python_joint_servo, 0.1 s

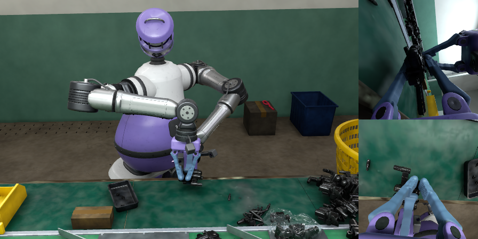R joints 122 48 -121 97 -82 84 97, 522 -334 825, 10 -18 -98, -80 -60 2, 4. L joints 90 -17 -118 76 -21 -48 -142, 509 -300 806, 64 -77 1, 0 1 100, 27. Torso joints 17. Camera 1154 -986 1405, -65 65 -39, 71 70 -2
right.servo_j([2.128, 0.846, -2.112, 1.700, -1.425, 1.473, 1.685])
right.gripper.move(0.004)
left.servo_j([1.576, -0.295, -2.056, 1.328, -0.359, -0.837, -2.474])
left.gripper.move(0.027)
torso.move(0.017)

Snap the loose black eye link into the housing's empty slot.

right.servo_j([2.124, 0.846, -2.113, 1.702, -1.429, 1.469, 1.687])
right.gripper.move(0.007)
left.gripper.move(0.014)
